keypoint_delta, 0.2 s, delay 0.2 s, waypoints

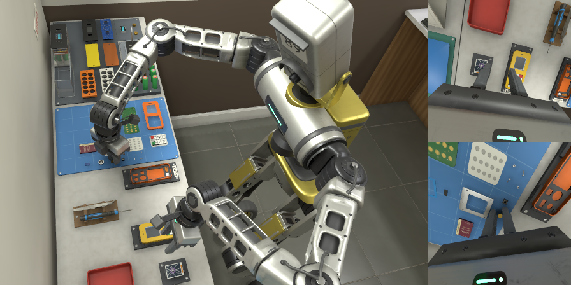R -186 992 685, 3 100 4, 79 0 -62, 14. L -2 913 394, -33 94 -9, -27 0 96, 40. Base. Camera 1006, 10 78 61, 99 -12 0

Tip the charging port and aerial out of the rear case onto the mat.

R503472475511498557562492480 L500500501501500499501500499 B500500500
